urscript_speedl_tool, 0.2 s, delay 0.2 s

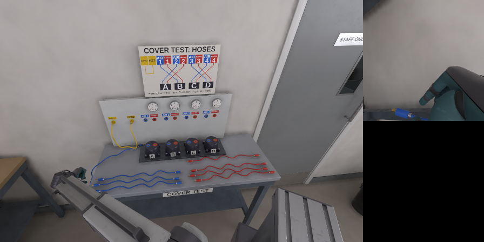R -624 909 631, 35 90 26, -59 0 81, 7, tips 14 29 121, 15 66 123, 6 36 87, -9 31 78, -19 32 71. Base. Head -64 35. Camera 1696, 0 58 82, 100 0 0

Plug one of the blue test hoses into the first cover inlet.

speedl(in_tool([0.003, 0.010, 0.056, 0.00, 0.05, 0.00]), a=5)
rq_move(235)
set_thumb([0.000, 0.000, 0.000])
set_index([0.000, 0.000, 0.000])
set_middle([0.000, 0.000, 0.000])
set_ring([0.000, 0.000, 0.000])
set_little([0.000, 0.000, 0.000])
set_base([0.000, 0.000, 0.00])
set_head([0.00, 0.00])
